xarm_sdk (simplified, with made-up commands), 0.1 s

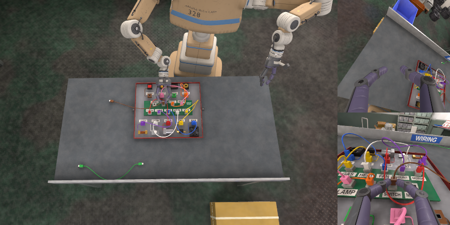R 558 -169 50, 88 13 -46, 17 -98 5, 8, tips 0 -13 146, 0 12 146. L 463 354 284, 59 -2 -81, 53 -74 41, 28, tips 0 22 146, 0 -22 147. Base. Camera 1115 -37 1437, -33 -6 -94, -16 99 0
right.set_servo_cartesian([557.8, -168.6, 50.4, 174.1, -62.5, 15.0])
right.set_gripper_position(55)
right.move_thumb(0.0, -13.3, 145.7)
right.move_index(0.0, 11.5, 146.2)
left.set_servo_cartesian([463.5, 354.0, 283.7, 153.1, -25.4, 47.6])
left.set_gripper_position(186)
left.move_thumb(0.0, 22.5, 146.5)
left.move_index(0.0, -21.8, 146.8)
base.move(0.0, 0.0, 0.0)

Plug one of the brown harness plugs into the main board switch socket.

right.set_servo_cartesian([557.7, -168.9, 42.3, 173.9, -62.2, 15.3])
right.set_gripper_position(0)
right.move_thumb(0.0, 4.7, 136.7)
right.move_index(0.0, -13.5, 133.2)
left.set_servo_cartesian([463.7, 354.0, 283.5, 153.2, -25.4, 47.6])
left.move_thumb(0.0, 22.8, 146.5)
left.move_index(0.0, -22.4, 147.0)
base.move(-0.1, 0.1, 0.0)
